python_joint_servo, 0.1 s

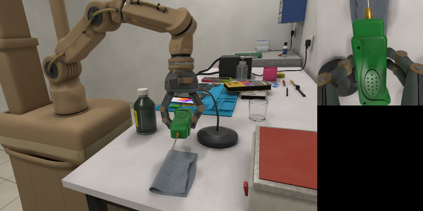R joints 0 48 61 -36 83 150, 468 -42 81, 4 -20 -98, -98 -19 0, 38, tips 0 -26 122, 10 26 123, -10 26 123. Torso joints 320. Camera 626 -484 286, -42 85 -32, 91 42 -8
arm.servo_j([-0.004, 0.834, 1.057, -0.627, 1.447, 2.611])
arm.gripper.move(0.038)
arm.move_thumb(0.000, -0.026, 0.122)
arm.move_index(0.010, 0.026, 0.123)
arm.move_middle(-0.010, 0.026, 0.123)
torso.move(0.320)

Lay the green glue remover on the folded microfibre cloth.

arm.servo_j([0.114, 0.939, 0.927, -0.633, 1.453, 2.538])
arm.gripper.move(0.023)
arm.move_thumb(0.000, -0.005, 0.115)
arm.move_index(0.010, 0.010, 0.118)
arm.move_middle(-0.010, 0.010, 0.118)
